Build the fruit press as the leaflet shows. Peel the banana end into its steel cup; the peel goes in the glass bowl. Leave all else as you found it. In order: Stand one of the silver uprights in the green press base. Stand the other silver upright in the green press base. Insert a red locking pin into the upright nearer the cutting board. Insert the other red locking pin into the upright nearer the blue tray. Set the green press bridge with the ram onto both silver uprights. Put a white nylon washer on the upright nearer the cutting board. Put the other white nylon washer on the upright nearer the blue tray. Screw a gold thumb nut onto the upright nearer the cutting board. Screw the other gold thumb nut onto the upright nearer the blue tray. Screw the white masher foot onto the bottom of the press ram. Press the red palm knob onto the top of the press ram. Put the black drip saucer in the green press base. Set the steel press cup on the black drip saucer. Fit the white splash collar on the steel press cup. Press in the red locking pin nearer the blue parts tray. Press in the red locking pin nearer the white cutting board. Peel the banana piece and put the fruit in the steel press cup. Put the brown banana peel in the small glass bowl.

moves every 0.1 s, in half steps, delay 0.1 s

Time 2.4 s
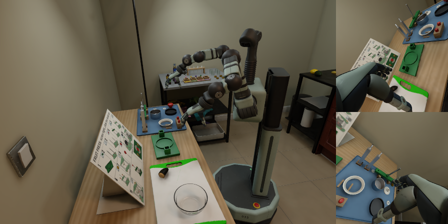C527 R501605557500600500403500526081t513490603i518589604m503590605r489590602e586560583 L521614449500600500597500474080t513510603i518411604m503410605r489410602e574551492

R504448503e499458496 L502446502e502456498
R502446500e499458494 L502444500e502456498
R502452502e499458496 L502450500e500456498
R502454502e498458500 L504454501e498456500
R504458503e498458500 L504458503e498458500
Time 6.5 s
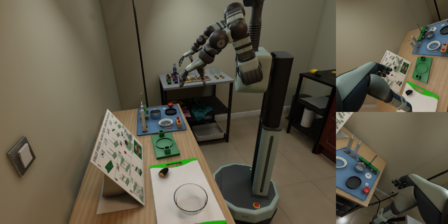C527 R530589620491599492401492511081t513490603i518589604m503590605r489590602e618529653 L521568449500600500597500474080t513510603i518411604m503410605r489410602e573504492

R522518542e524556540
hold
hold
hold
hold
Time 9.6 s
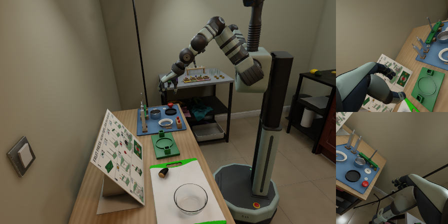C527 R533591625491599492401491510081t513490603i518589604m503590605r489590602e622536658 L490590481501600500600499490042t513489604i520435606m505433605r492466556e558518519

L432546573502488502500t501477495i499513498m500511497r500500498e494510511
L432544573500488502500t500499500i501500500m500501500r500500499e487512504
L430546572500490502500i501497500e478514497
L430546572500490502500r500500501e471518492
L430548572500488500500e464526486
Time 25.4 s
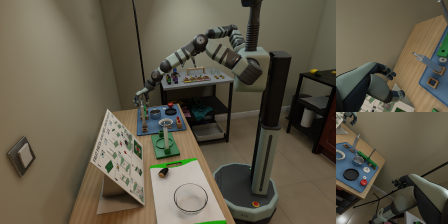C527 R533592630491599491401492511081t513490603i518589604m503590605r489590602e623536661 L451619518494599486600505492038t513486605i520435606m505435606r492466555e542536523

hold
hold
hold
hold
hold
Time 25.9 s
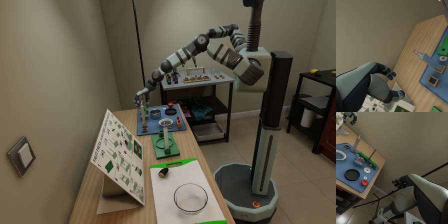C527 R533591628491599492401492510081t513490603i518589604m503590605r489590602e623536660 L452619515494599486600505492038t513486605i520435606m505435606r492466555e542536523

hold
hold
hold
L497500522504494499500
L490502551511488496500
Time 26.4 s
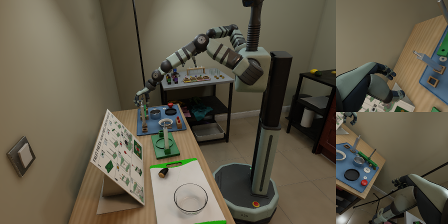C527 R534591628491599492401491510081t513490603i518589604m503590605r489590602e623536661 L452619519495599488600505495038t513486605i520435606m505435606r492466555e542537523

L487502575513482494500
L485502583515478494500
L488502579515480496500
L490500563513484496500
L495498534
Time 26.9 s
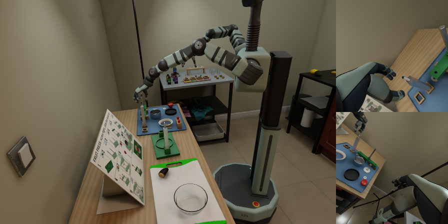C527 R533591628491599492401492510081t513490603i518589604m503590605r489590602e623536661 L448620537500600499599500510038t513486605i520435606m505435606r492466555e540543527

L498498510504496499500
hold
L503500496
hold
hold
hold
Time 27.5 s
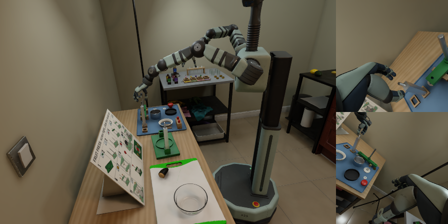C527 R533591628491599492401491510081t513490603i518589604m503590605r489590602e623536661 L447620539500600500599500512038t513486605i520435606m505435606r492466555e539544527

hold
L503500496
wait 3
L498522498500502502500
L497544495
L497556495
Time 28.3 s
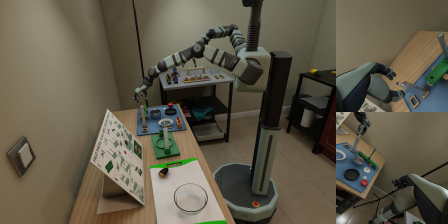C527 R534591628491599492401491510081t513490603i518589604m503590605r489590602e623536661 L447625538500600500599500511038t513486605i520435606m505435606r492466555e538547527

L499550496
L502550498
L502544498
L502526498
L503508496
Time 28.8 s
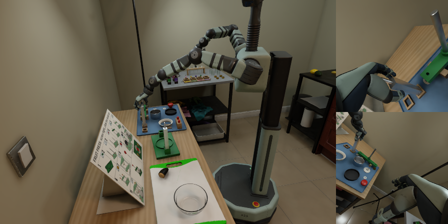C527 R533591628491599492401492510081t513490603i518589604m503590605r489590602e623536661 L446636538500600500599500511038t513486605i520435606m505435606r492466555e536555527

hold
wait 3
Lt500496500i500504500m500504500
Lt500495500i500505500m500505500
Lt500495500i500506500m500506500
Lt500495500i500506500m500506500
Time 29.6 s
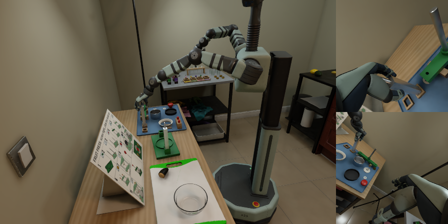C527 R533591628491599492401491510081t513490603i518589604m503590605r489590602e623536661 L447636538500600500599500511031t513483605i520439606m505439606r492466555e536555527

Lt500496500i500506500m500506500
Lt500496500i500506500m500506500
Lt500495500i500506500m500506500
Lt500495500i500506500m500506500
Lt499500500i500503500m500504500
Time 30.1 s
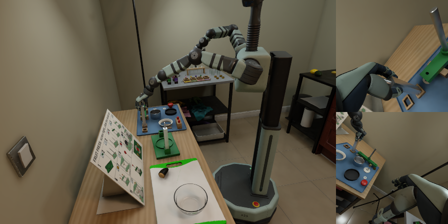C527 R533591628491599492401492510081t513490603i518589604m503590605r489590602e623536661 L447636538500600500599500511017t513478605i520447606m505447606r492466555e536555527

Lt500492498i499504498m500504498
Lt501483494i499507497m499506496r500500497
Lt502476491i498509496m499509495
Lt502478492i499510496
Li498512496m500511495r500500498
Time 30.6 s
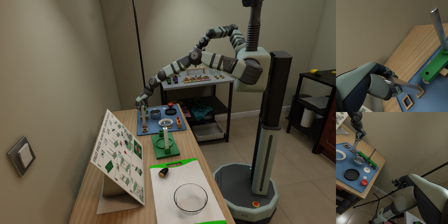C527 R533591628491599492401492510081t513490603i518589604m503590605r489590602e623536661 L446636538500600500599500511014t513476604i520448605m505448605r492466553e536555527

Lr500500498
Lr500500498
hold
Lr500500498
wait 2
Lr500499498
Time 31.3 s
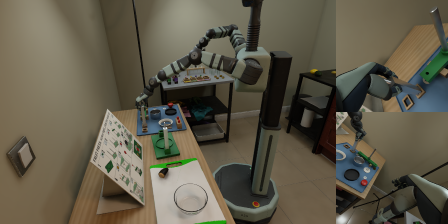C527 R533591628491599492401491510081t513490603i518589604m503590605r489590602e623536661 L446636538500600500599500511014t513476604i520449605m506449605r492465548e536555527

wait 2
L503478496
L505458495
L510440487
L522436475500498500500
L540446449500496500500
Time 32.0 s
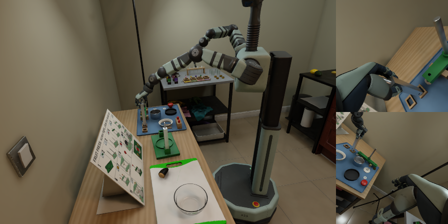C527 R533591628491599492401492510081t513490603i518589604m503590605r489590602e623536661 L447628537499600500599501511014t513476604i520449605m506449605r492465547e539546527

L559466428500494500500
L570478415498494500500e532432479
L570480415498494500500e530438474
L568480415500494500500e530446476
L568480415500492500500
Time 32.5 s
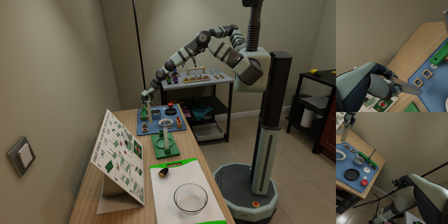C527 R534591628491599492401491510081t513490603i518589604m503590605r489590602e623536661 L463620519499600499599501516014t513476604i520449605m506449605r492465547e548528522

L567482417500492500500
L562488424500494500500t503479492m498511495r500499499
L542510448
L520534475
L505532491
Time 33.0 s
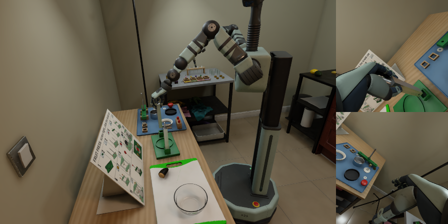C527 R534591628491599492401491510081t513490603i518589604m503590605r489590602e623536661 L478619502499600499598502521014t513476604i519449606m505449605r492464547e552522518

hold
hold
L504496499
L504496499500498500500
hold
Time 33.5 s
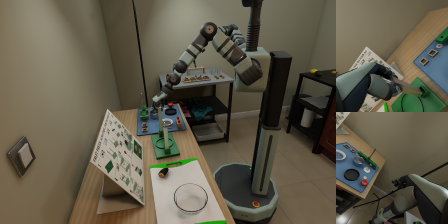C527 R533591628491599492401492510081t513490603i518589604m503590605r489590602e623536661 L478622502499600499598501521014t514476604i519449606m505449605r492464546e551522518

L500502500500502500500
L500506500504508503500
L500508498506508503500
L502510498
L502510498
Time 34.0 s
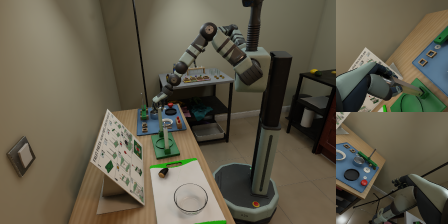C527 R533591628491599492401492510081t513490603i518589604m503590605r489590602e623536661 L477624502498600501598502518014t514476604i519449606m504449605r492464546e549523516

L502508498t501479493m500510496
L502508498
L502510498
L502510498
L502508498
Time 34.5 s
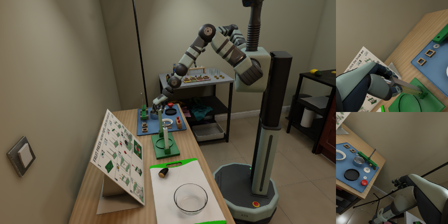C527 R533591628491599492401492510081t513490603i518589604m503590605r489590602e623536661 L477627502498600501598502518014t513476604i519449606m505449605r492464546e548525516

L502508498
L502508498
L502510498
L502510498
L502510498
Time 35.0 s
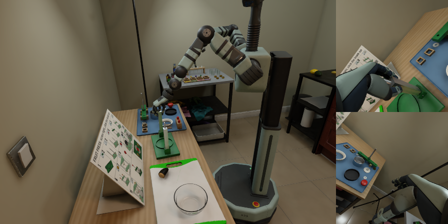C527 R533591628491599492401492510081t513490603i518589604m503590605r489590602e623536661 L478629502498600501598502518014t513476604i519449606m505449605r492464546e546526516

L500508498
L500508498
L502508498
L502508498
L502510498
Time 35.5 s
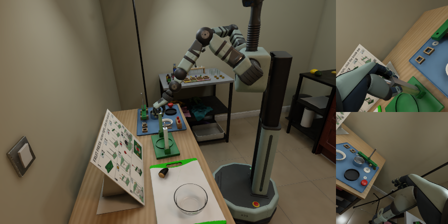C527 R533591628491599492401492510081t513490603i518589604m503590605r489590602e623536661 L477632502498600501598502518014t513476604i519449606m505449606r492464546e545528516

L502508498
hold
hold
hold
L500498498
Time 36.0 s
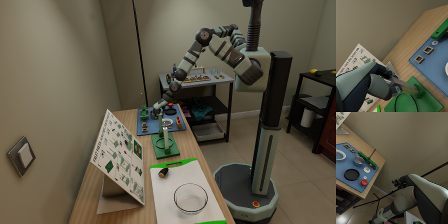C527 R534591628491599492401491510081t513490603i518589604m503590605r489590602e623536661 L477633502497600501598502518014t513476604i519449606m505449605r492464546e544529516

hold
hold
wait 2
L502500498t501485496i499508498m500507497
Lt500496499i500502499m500502499
Lt500501500i500499500m500499500
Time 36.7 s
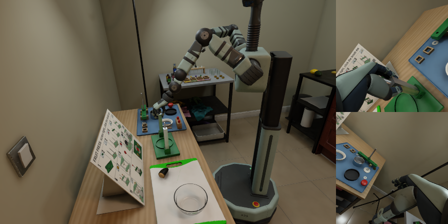C527 R533591628491599492401492510081t513490603i518589604m503590605r489590602e623536661 L477633502498600501598502518015t513477604i519449606m505449606r492464546e544529516

hold
Li500499500m500499500
Lt500501500i500499500m500499500
Lt500503500i500497500m500497500
Lt500507500i500492500m500492500r500501503
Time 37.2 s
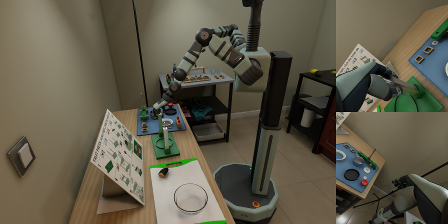C527 R533591628491599492401492510081t513490603i518589604m503590605r489590602e623536661 L477633502498600501598502518020t513479605i520446606m505446606r492464546e544529516

Lt500505500r500502505
Lt500502500r500502506
Lt500499500i500499500r500501505
Lr500500504
hold
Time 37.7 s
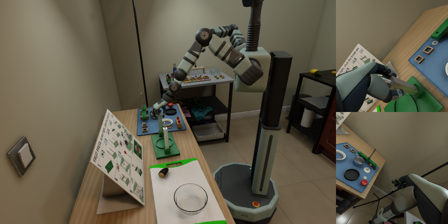C527 R533591628491599492401492510081t513490603i518589604m503590605r489590602e623536661 L477633502498600501598502518031t513483605i520439606m505439606r492466554e544529516

hold
L502494498r500500501
L504478499
L504458499
L505438497
L505428495498500500500
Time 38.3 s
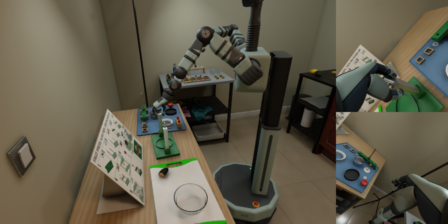C527 R533591628491599492401492510081t513490603i518589604m503590605r489590602e623536661 L477626502498600501598502518030t513482605i520440606m505439606r492466555e549524516

L514434488488500498500
L525456480475498494500e537480524
L536508473463494490500e512502528
L543556468455494489500e482528528
L548584463449494488500e461550528
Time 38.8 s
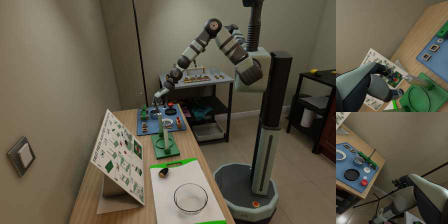C527 R534591628491599492401491510081t513490603i518589604m503590605r489590602e623536661 L485622496504597477598500520030t513482605i520440606m505439606r492466555e554521521

L544584462451494489500e453562527
L542576466455494489500e454568525
L535558471465494493500e461564518
L523532483478496497500e476540511
L509510493
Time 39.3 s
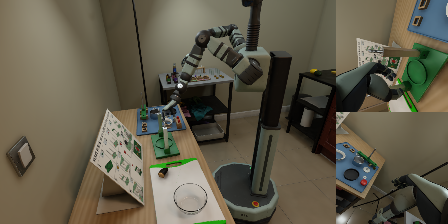C527 R533591628491599492401492510081t513490603i518589604m503590605r489590602e623536661 L494638488514584447597499524030t513482605i520440606m505439606r492466555e544535526

hold
hold
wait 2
L501500496
L501500496
hold
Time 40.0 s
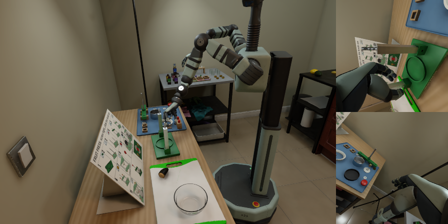C527 R533591628491599492401492510081t513490603i518589604m503590605r489590602e623536661 L494638488514583446597500524030t513482605i520440606m505439606r492466555e544536526

L500500498
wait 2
B499496498
B496485492
B492470484
B489458478
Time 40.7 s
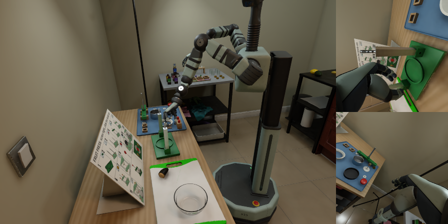C527 R537590633491599493401492512081t513490603i518589604m503590605r489590602e629536666 L495639494513583446597499522030t513482605i520440606m505439606r492466555e546536533

B487452475
B487452475
B488457477
B492468483
B496483491
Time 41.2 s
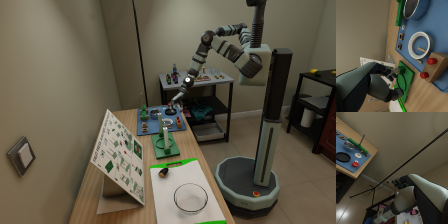C527 R560591664489599492403491520081t513490603i518589604m503590605r489590602e651536685 L506637529508582444599500514030t513482605i520440606m505439606r492466555e558536559

hold
hold
hold
hold
hold
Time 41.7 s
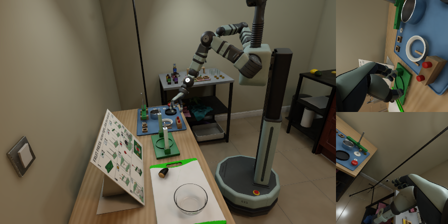C527 R559591663490599493403492521081t513490603i518589604m503590605r489590602e652536686 L505639528508583445599500514030t513482605i520440606m505439606r492466555e559536561

hold
hold
hold
hold
hold
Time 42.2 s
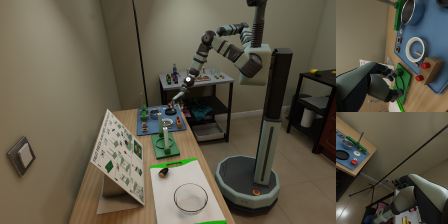C527 R560591664490599493403492521081t513490603i518589604m503590605r489590602e652536686 L505638529508583444599500514030t513482605i520440606m505439606r492466555e559536561

L504516499e485514494
L506534499e472528488
L505546497500498500500e471538492
L501542496
L502526498
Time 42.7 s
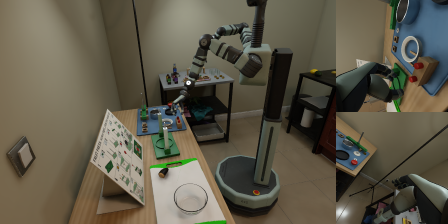C527 R560591664490599493403492521081t513490603i518589604m503590605r489590602e652537686 L506646529508583444599500514030t513482605i520440606m505439606r492466555e554542560

L502508498
hold
hold
hold
hold
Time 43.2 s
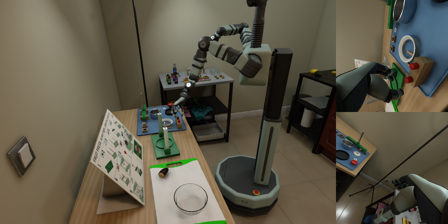C527 R560591664490599493403491521081t513490603i518589604m503590605r489590602e652537686 L506647529508583444599500514030t513482605i520440606m505439606r492466555e554543560

L502520498502500500500
L504540501502502500500
L504546501
L500534500
L500518498
